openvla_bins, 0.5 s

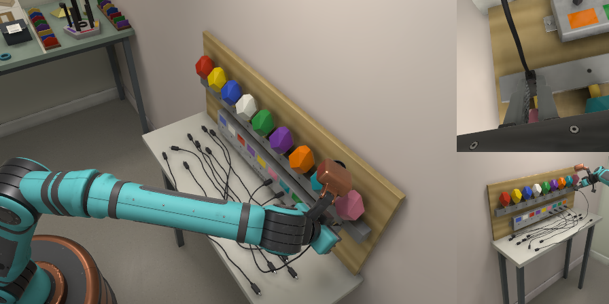R 248 178 842, 66 13 74, -53 -62 58, 11. Camera 1761, 0 -69 -72

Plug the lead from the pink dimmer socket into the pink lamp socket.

140 123 133 129 128 128 1
